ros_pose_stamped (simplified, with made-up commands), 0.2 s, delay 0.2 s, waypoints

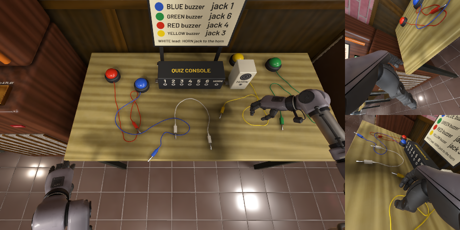R 419 -487 107, -11 13 -98, 76 65 0, 36, tips 15 21 124, 23 72 125, 5 73 125, -11 40 66, -27 37 59. L 330 377 132, 4 40 -92, -100 6 -2, 96, tips 15 12 123, 26 -105 124, 5 -106 125, -16 -106 122, -40 -102 103. Base. Camera 217 -14 819, 39 -9 -92, -24 -97 0
right_pose: {position: {x: 0.4190, y: -0.4872, z: 0.1065}, orientation: {x: -0.416, y: -0.905, z: -0.036, w: 0.079}}
right_gripper: {position: 0.0365}
right_thumb: {thumb_x: 0.0150, thumb_y: 0.0212, thumb_z: 0.1244}
right_index: {index_x: 0.0228, index_y: 0.0725, index_z: 0.1253}
right_middle: {middle_x: 0.0050, middle_y: 0.0728, middle_z: 0.1254}
right_ring: {ring_x: -0.0113, ring_y: 0.0401, ring_z: 0.0659}
right_little: {little_x: -0.0270, little_y: 0.0374, little_z: 0.0595}
left_pose: {position: {x: 0.3297, y: 0.3770, z: 0.1316}, orientation: {x: -0.671, y: 0.713, z: 0.133, w: 0.155}}
left_gripper: {position: 0.0960}
left_thumb: {thumb_x: 0.0150, thumb_y: 0.0120, thumb_z: 0.1231}
left_index: {index_x: 0.0259, index_y: -0.1054, index_z: 0.1244}
left_middle: {middle_x: 0.0050, middle_y: -0.1062, middle_z: 0.1253}
left_ring: {ring_x: -0.0161, ring_y: -0.1063, ring_z: 0.1217}
left_little: {little_x: -0.0397, little_y: -0.1020, little_z: 0.1032}
base: {forward: 0.0000, left: 0.0000, turn_left: 0.000}

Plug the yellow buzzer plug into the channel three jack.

right_pose: {position: {x: 0.4182, y: -0.4863, z: 0.1066}, orientation: {x: -0.416, y: -0.906, z: -0.034, w: 0.076}}
right_gripper: {position: 0.0369}
right_thumb: {thumb_x: 0.0148, thumb_y: 0.0206, thumb_z: 0.1245}
right_index: {index_x: 0.0226, index_y: 0.0727, index_z: 0.1257}
right_middle: {middle_x: 0.0050, middle_y: 0.0725, middle_z: 0.1256}
right_ring: {ring_x: -0.0112, ring_y: 0.0401, ring_z: 0.0652}
right_little: {little_x: -0.0267, little_y: 0.0374, little_z: 0.0597}
left_pose: {position: {x: 0.3295, y: 0.3773, z: 0.1316}, orientation: {x: -0.671, y: 0.713, z: 0.135, w: 0.155}}
base: {forward: 0.0166, left: 0.0179, turn_left: 0.173}
